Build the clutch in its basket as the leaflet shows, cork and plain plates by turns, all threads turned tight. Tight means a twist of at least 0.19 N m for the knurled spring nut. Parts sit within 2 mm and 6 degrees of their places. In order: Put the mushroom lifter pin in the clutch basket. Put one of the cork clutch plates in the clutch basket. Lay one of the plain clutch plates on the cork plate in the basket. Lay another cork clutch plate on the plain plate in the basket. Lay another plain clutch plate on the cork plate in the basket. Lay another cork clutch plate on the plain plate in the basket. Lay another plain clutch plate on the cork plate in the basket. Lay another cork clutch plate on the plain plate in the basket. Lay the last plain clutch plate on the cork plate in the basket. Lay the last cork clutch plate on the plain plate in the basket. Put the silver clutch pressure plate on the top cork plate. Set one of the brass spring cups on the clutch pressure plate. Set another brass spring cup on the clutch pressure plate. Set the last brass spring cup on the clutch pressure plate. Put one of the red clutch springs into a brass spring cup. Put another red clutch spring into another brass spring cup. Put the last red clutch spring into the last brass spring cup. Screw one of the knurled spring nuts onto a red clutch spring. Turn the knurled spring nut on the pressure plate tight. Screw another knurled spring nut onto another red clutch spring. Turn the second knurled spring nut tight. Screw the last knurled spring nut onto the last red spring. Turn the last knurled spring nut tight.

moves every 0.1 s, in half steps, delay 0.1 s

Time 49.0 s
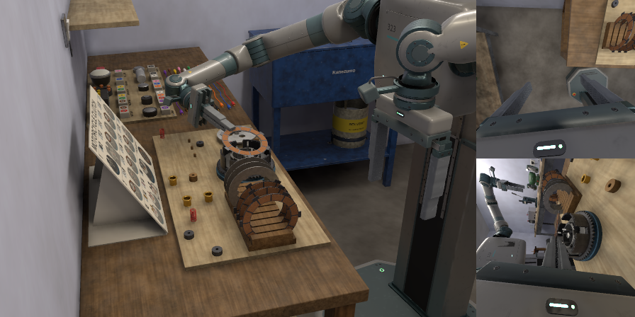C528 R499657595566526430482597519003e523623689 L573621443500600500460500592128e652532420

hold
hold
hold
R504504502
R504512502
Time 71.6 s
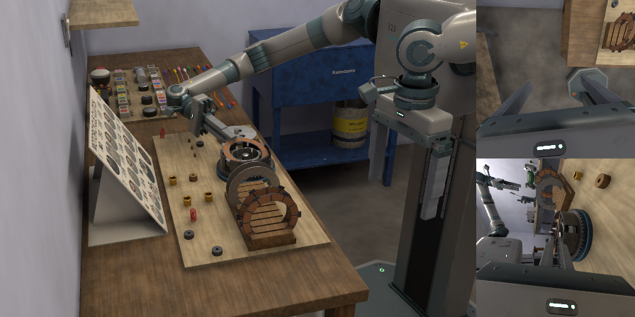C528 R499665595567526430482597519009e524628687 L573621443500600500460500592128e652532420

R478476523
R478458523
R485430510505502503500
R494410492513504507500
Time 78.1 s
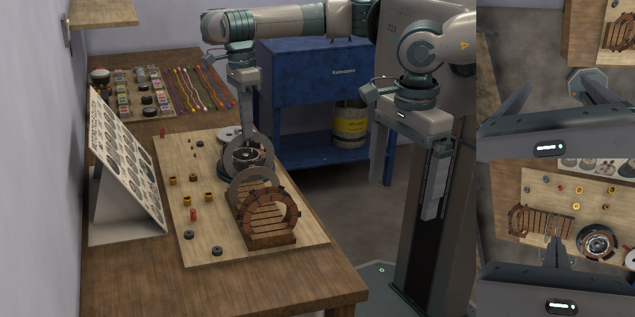C528 R508633542510598483471520594001e492588638 L573622443500600500460500592128e652532420

R483468578460484479500
R487494595458484477500
R490512608458484477500
R490520611458484477500
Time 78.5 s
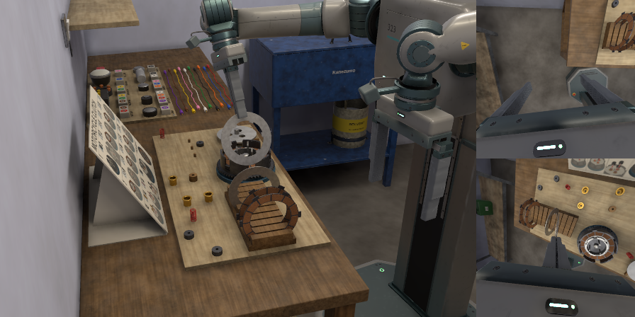C528 R505628554525589462467544583001e499596663 L573622442500600500460500592128e653532420

R492526610458486477500
R492528604460486479500
R492532602460484479500
R493534599460484479500e571526587
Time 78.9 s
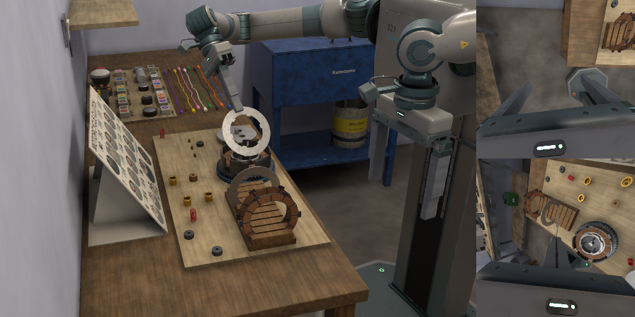C528 R503632572539574445468567567001e512603686 L573621443500600500460500592128e652532420

R493538596460484479500e562522570
R494542590460484479500
R493554578460484479500
R491568562460484479500
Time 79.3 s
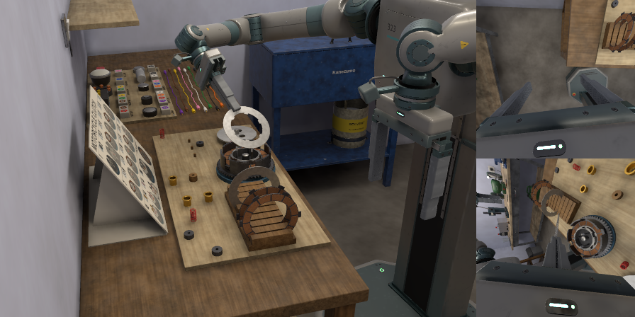C528 R502639587553554435472584547001e522608697 L573621443500600500460500592128e652532420

R490582542462484479500
R490586526466486481500
R492574512473490486500
R497554505481492490500
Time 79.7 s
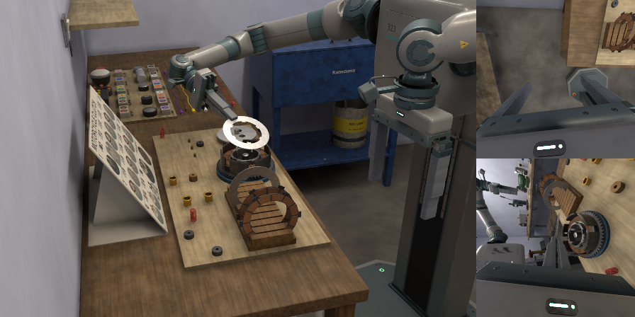C528 R500652594564533430480595526001e523619692 L573621443500600500460500592128e652532420

R500530500
R503512500496498498500
hold
hold
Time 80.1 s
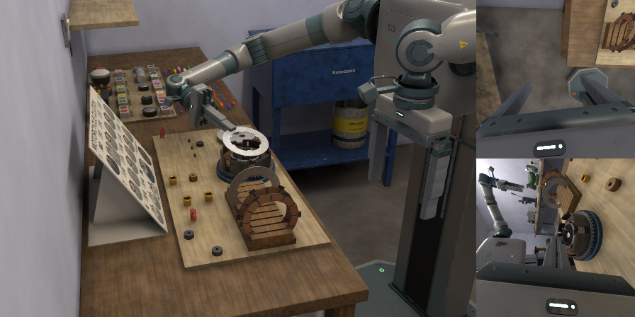C528 R499657595566526430482597519001e523622690 L573621443500600500460500592128e652532420

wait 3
R502496499
hold
hold
R503504497
R503512497
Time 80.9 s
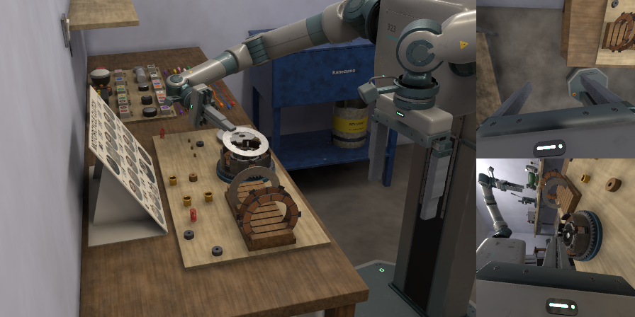C528 R499657594566526430482596519001e523622690 L573621443500600500460500592128e652532420

R502520499
R503524500
R503526500
R503524500
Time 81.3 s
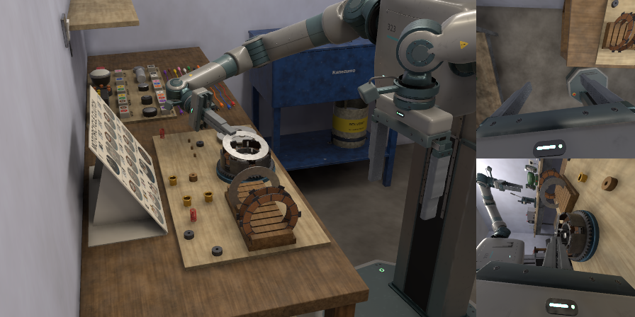C528 R499661594566526430482596519001e523624689 L573621443500600500460500592128e652532420

R503522500
R501520502
hold
R503506500500498500510
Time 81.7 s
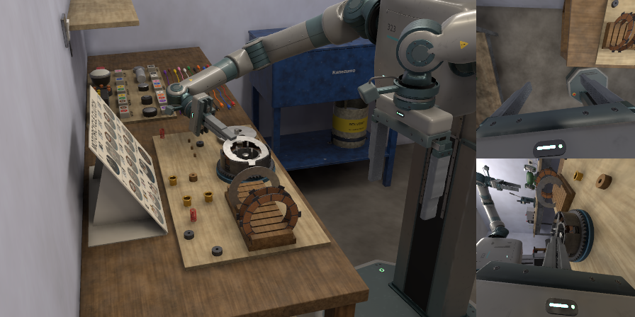C528 R499665594566526430482596519001e523626688 L573621443500600500460500592128e652532420

R503500500500498500507
hold
hold
hold
hold
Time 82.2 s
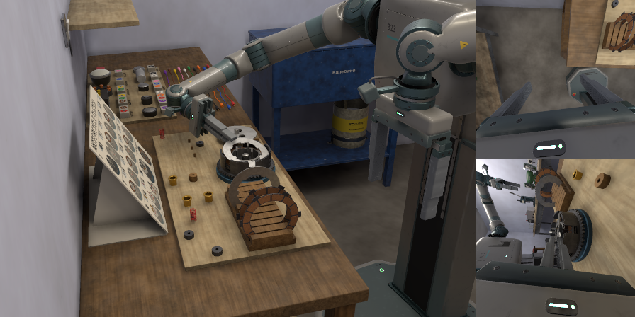C528 R499665594567526430482596519007e523626687 L573621443500600500460500592128e652532420

R494494508
R485490517
R479474525
R479458522
R485428504505502503500
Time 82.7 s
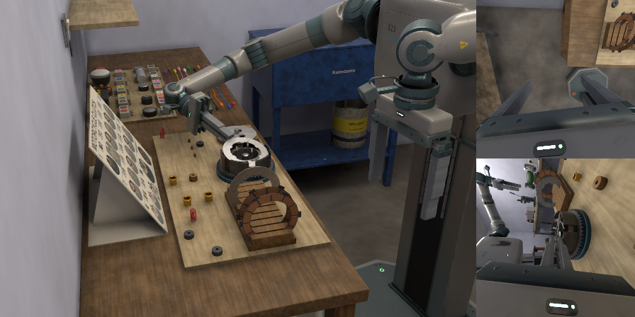C528 R496662597567526430482597519007e522625687 L573621443500600500460500592128e652532420

R496410480512506508500
R510416446524510514500
R520440417532514518509
R528466398538516521500
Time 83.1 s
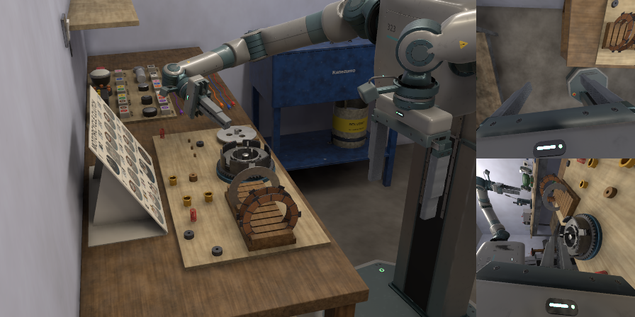C528 R496650591562538431477592531007e521617691 L573621443500600500460500592128e652532420

R528480389539516522500
R529484386540516524500
R529484386542516523500
R528484389540518524500
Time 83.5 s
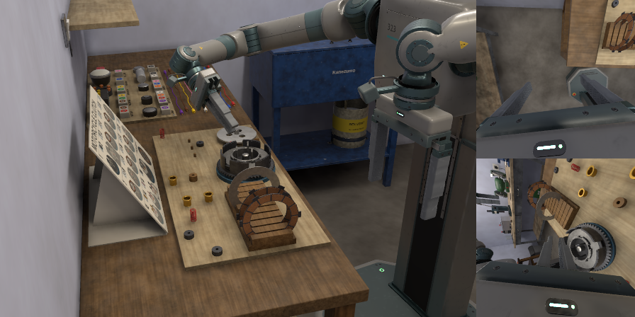C528 R501647572550560438470579553016e514612685 L573621443500600500460500592128e652532420

R530484391540518524500
R530482391540518524500
R528482392542518523500e425454370
R528482392542518523500
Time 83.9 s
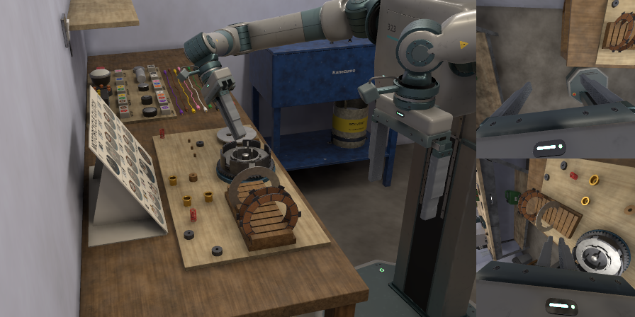C528 R505645554536579450467560572016e503607668 L573621443500600500460500592128e652532420

R528482395543518524500
R528480395541516526500
R529478396541516526500
R529478396540516524500
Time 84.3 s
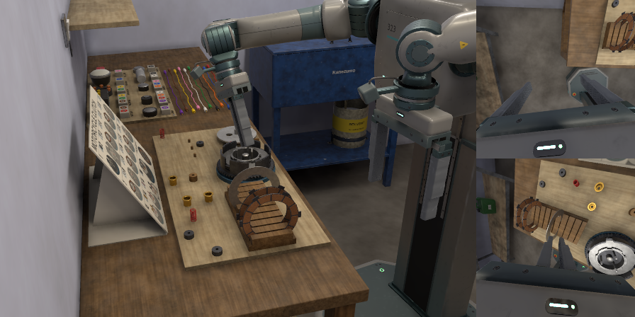C528 R510642537520593469467536587016e493597641 L573622442500600500460500592128e652532420

R529478396542518523500
R531486392540518524500
R533496388539516522500
R533518391531512519500
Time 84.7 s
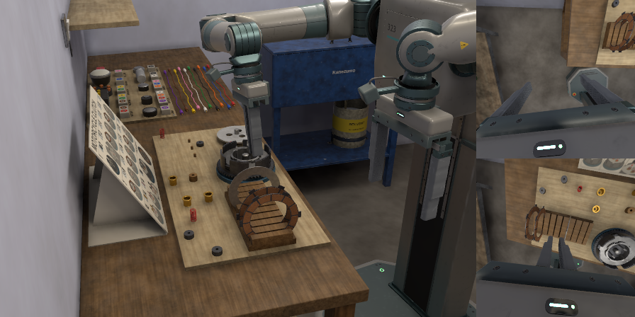C528 R514640519506599490473511596016e492586607 L573622442500600500460500592128e652532420

R530534401521508514500
R523540427
R515534452
R508522478
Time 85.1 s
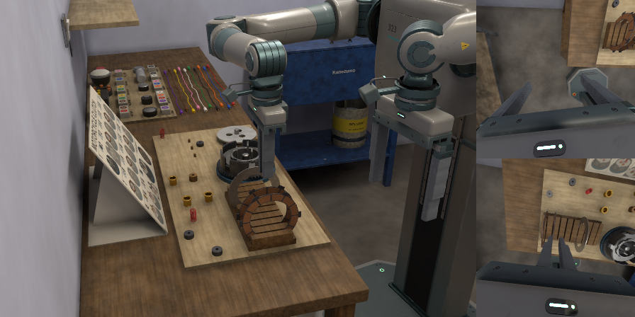C528 R518646504500600501476499597016e498586587 L573622442500600500460500592128e652532420

R505510491
hold
hold
hold
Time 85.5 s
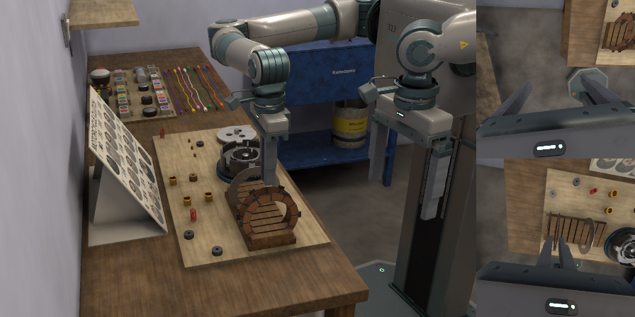C528 R519647503500600500476500597016e499586585 L573622442500600500460500592128e652532420

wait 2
R501498504
R501498507
hold
R499498506
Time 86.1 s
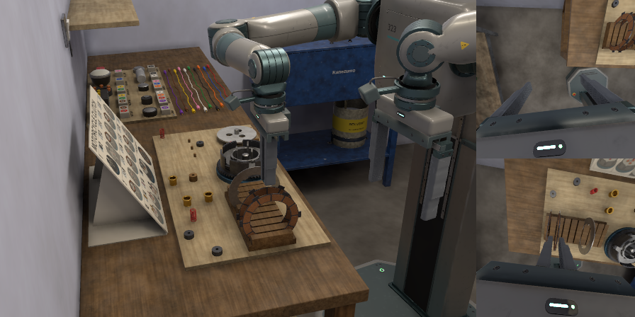C528 R519647503500600500476500597016e498587586 L573622442500600500460500592128e652532420

hold
hold
R500506503
R501516502
R501528502
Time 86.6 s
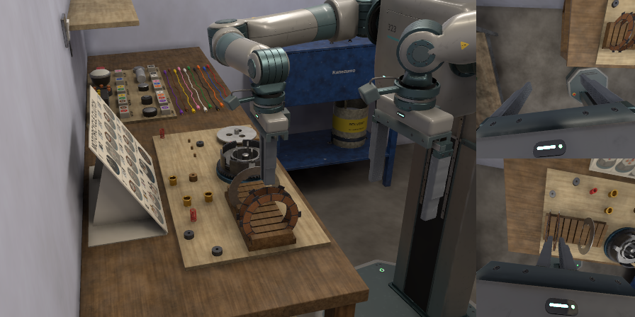C528 R519648503500600500476500597016e498587586 L573622442500600500460500592128e652532420

R501534502
R500532503
R500528503
R501518504
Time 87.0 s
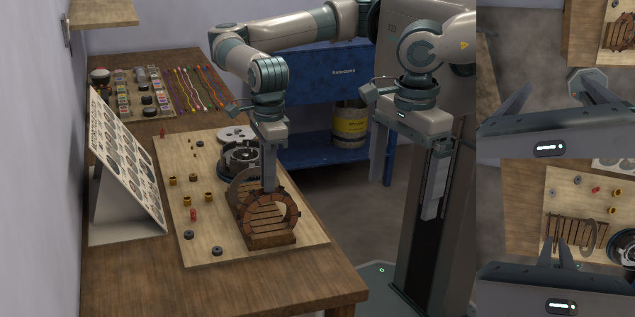C528 R519653503500600500476500597016e499590586 L573622442500600500460500592128e652532420

R503508503
hold
hold
R501498502500500500484
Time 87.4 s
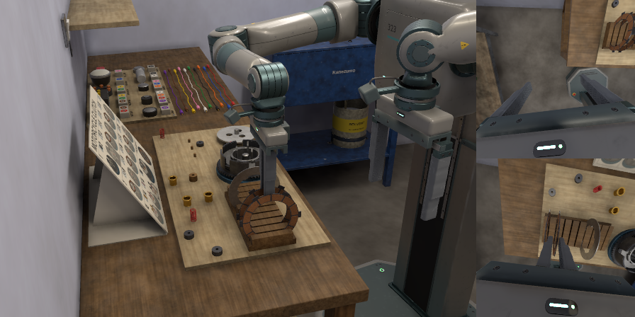C528 R519655503500600500476500597016e499591586 L573622442500600500460500592128e652532420

hold
hold
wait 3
R500486503
R500470503
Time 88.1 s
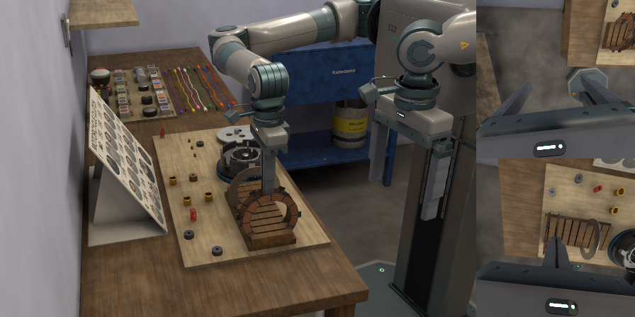C528 R519655503500600500476500597003e499591586 L573622442500600500460500592128e652532420

R501444504
R501424507497500500500
R496404514489496493500
R489390524480492488500
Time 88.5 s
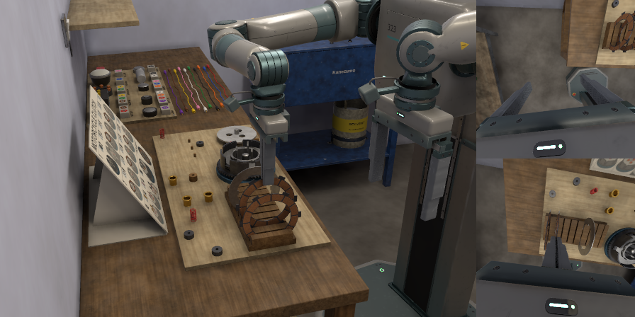C528 R518644504501600498476502597003e498585587 L573622442500600500460500592128e652532420

R482378535470488483500
R478372543464486481500
R477380557460486479500
R477398573460484479500
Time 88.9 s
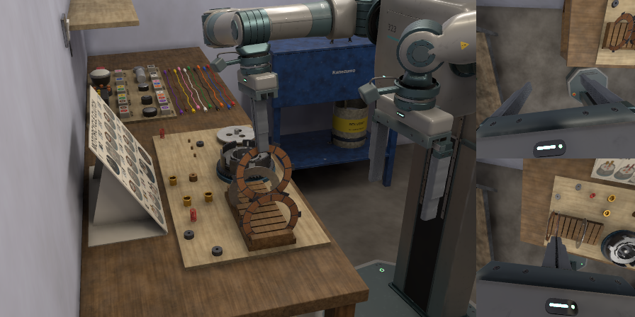C528 R515625510511597480470522593003e493581604 L573622443500600500460500592128e652532420

R477438596462486479500
R479474617465486479500
R480502630468488480500
R480514637469488481500
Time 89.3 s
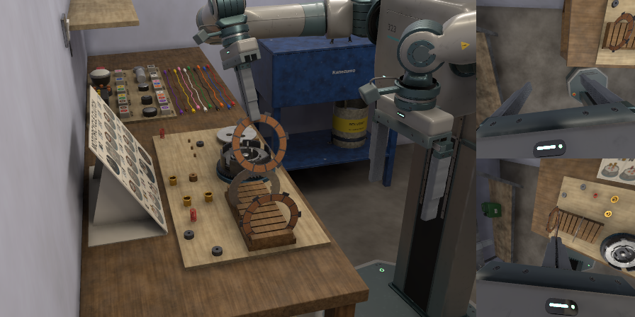C528 R511617527524589462467545583003e491589631 L573622442500600500460500592128e652532420

R480518637469488481500
R483520638468488482500
R482522636468486482500
R482524636468486482500
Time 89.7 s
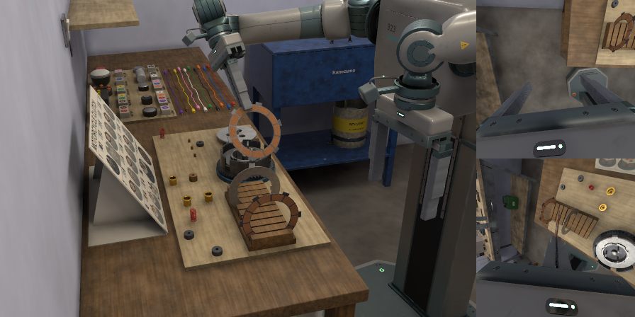C528 R508621549536578448467562571003e499600661 L573622442500600500460500592128e653532420

R480526637468486482500
R482528636468488482500
R482528636468488482500
R482532633466488481500
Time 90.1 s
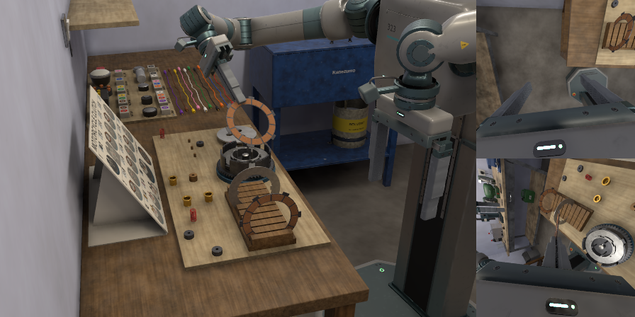C528 R505625571547563438470577556003e512607684 L573621443500600500460500592128e652532420

R483542628466486481500
R482558618464486481500
R484582591465486482500
R484604562468486482500
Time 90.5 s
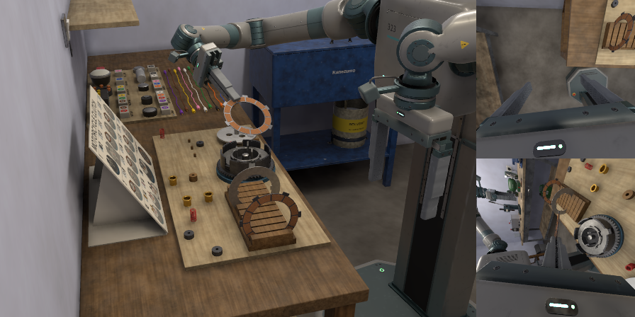C528 R501634591558544431476590537003e523612696 L573621443500600500460500592128e652532420

R488616533472486484500
R492614512476488486500
R497592503481492490500e494560458
R499564498488494494500
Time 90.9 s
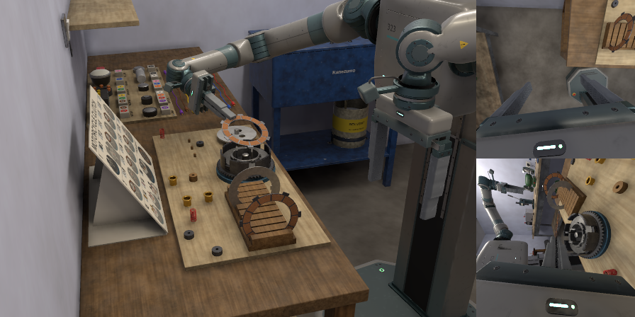C528 R499652595565528430482596521003e524623691 L573622443500600500460500592128e652532420

R502534499493498498500
hold
R503504500
hold
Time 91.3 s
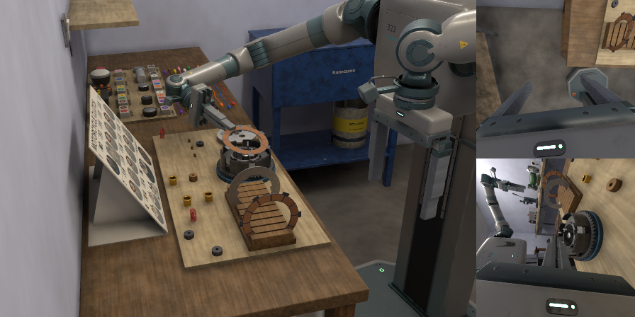C528 R499657595566525430483597518003e524626689 L573621443500600500460500592128e652532420

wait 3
R503498497
hold
hold
R502498499
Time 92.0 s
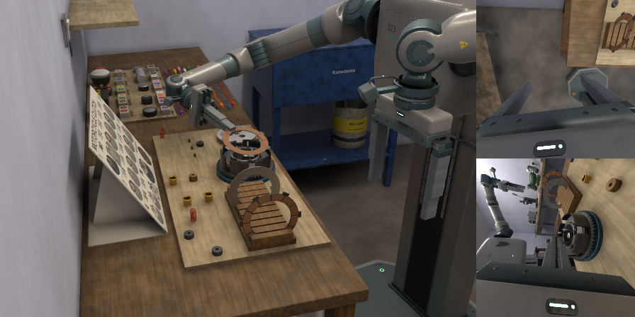C528 R499657595566525430483597518003e524626689 L573621443500600500460500592128e652532420

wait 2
R503504500
R503512500
R503520500
R503524500
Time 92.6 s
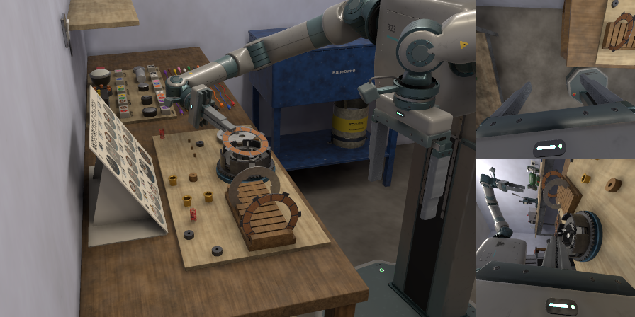C528 R499658594566525430483597518003e524627688 L573621443500600500460500592128e652532420

R503526500500498500500
R503526500
R503524500
R503520500
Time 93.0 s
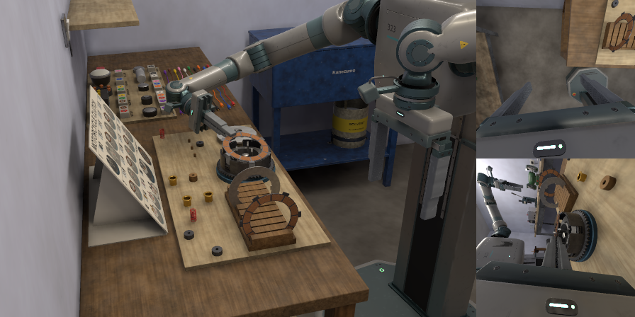C528 R499663594567525430483597518003e524629687 L573621443500600500460500592128e652532420

R503512500
R503506500500500500510
R501500502500500500507
hold
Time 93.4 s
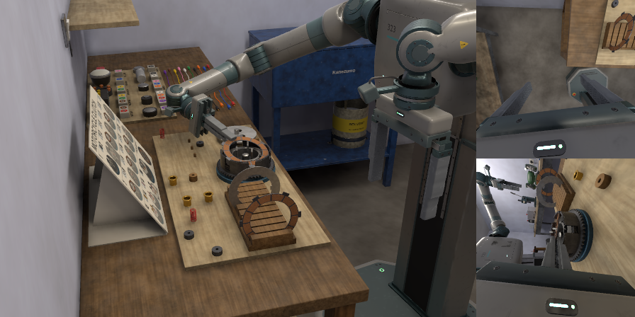C528 R499665594567525430483597518012e524629686 L573621443500600500460500592128e652532420

hold
hold
hold
R494496508
R485490517
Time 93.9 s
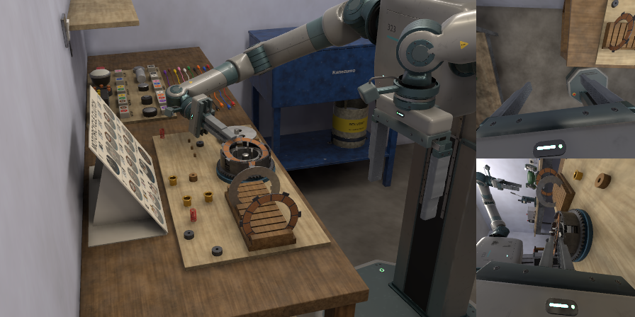C528 R499665595567525430483597518009e524629686 L573621443500600500460500592128e652532420

R478476523
R478458523
R485430510505502503500
R495410491513506507500
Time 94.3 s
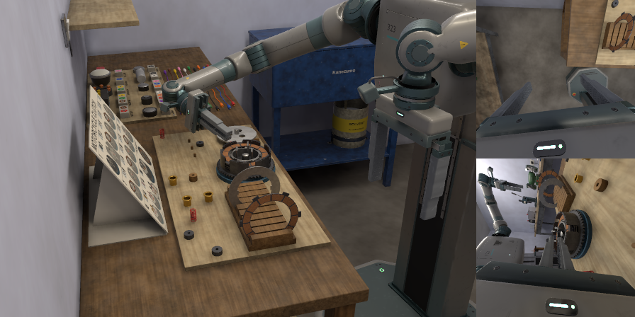C528 R495660598567526430483597519010e523627687 L573621443500600500460500592128e652532420

R505416462524510514500
R516440441532514518506
R520466427538514521500
R521480424539516522500
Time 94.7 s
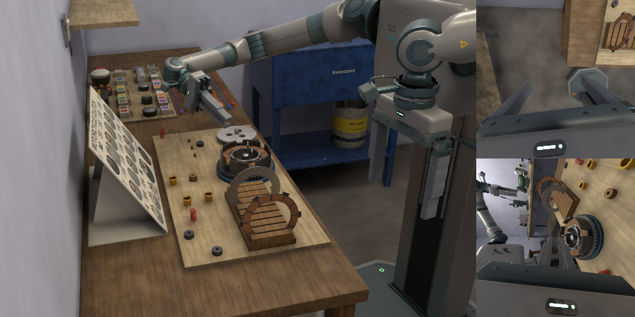C528 R497649590559543432476590535016e522618691 L573621443500600500460500592128e652532420

R521484421540516524500
R519486422540518524500
R521486424540518524500
R521484424542518523500
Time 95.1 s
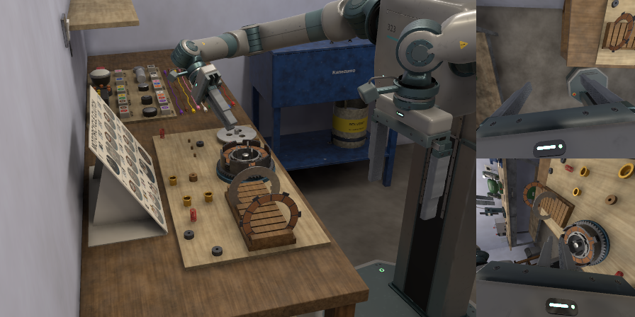C528 R500647577546565440469576558016e516613688 L573621443500600500460500592128e652532420

R519484425542516523500
R519484425542516523500
R520484427540516524500
R520482427540516524500
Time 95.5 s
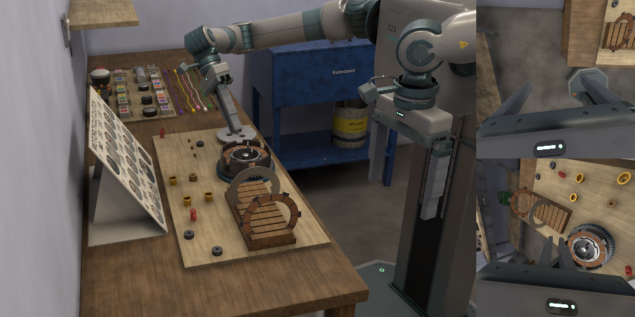C528 R503644565532583454467555576016e507608675 L573622443500600500460500592128e652532420

R520480430540516524500
R520480430542518523500
R520480430542518523500
R522482428542518523500
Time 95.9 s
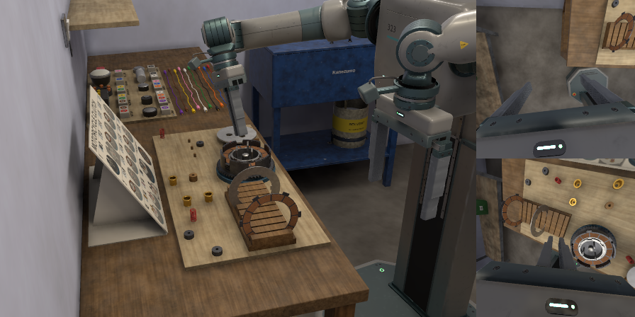C528 R506642553517595473469532590016e496602653 L573622443500600500460500592128e652532420

R522486423542516523500
R526496417539514522500e475434324
R527516413534512519500e487434335
R529534415524510514500
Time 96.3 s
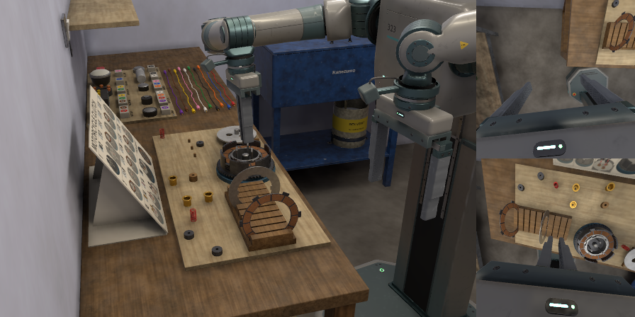C528 R509641539504600494474507596016e491592625 L573622442500600500460500592128e652532420

R523542433513506510500
R516534453
R508522478
hold
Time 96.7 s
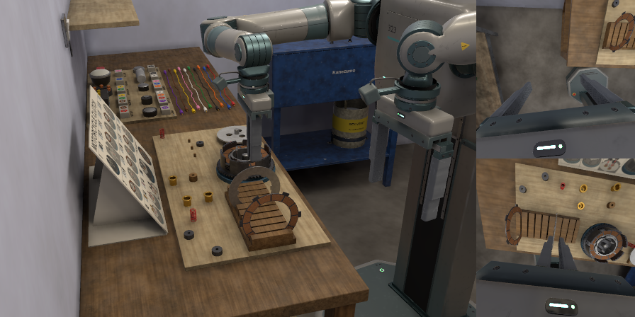C528 R512647530500600500477500597016e492591611 L573622442500600500460500592128e652532420

hold
hold
hold
R501506502
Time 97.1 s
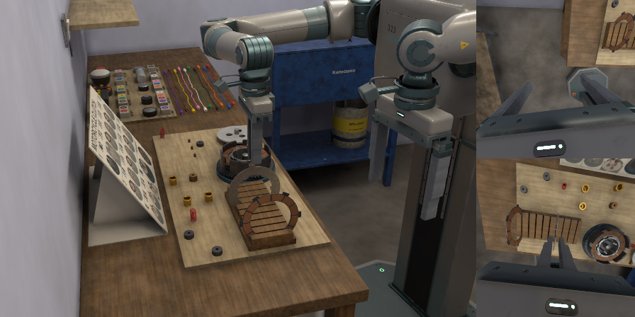C528 R512648529500600500477500597016e492591611 L573622442500600500460500592128e652532420

R501514502
R500526503
R500532503
R500534503
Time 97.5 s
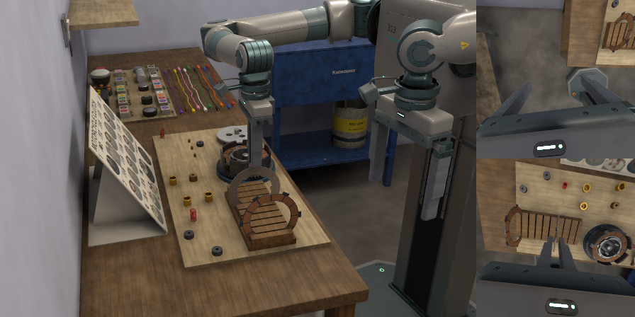C528 R512651529500600500477500597016e492593611 L573622442500600500460500592128e652532420

R501528502
R501516502500500500500
hold
hold
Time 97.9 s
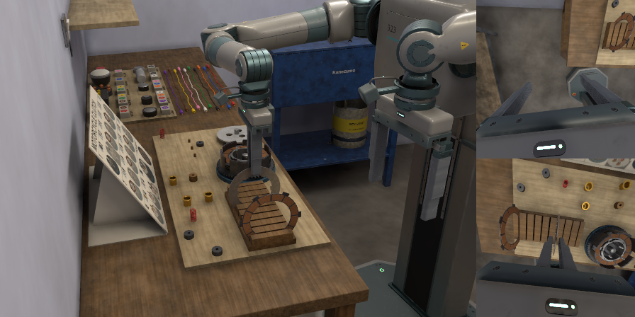C528 R512655529500600500477500597016e493595611 L573622442500600500460500592128e652532420

R500500503500500500484
hold
hold
hold
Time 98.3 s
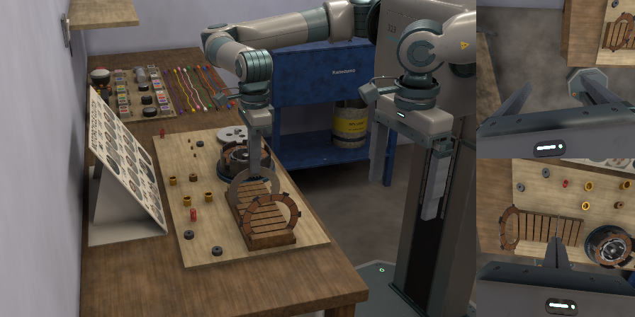C528 R512655529500600500477500597001e493595611 L573622442500600500460500592128e652532420

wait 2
R501486502
R501470502
R503446503
R501426504496500498500
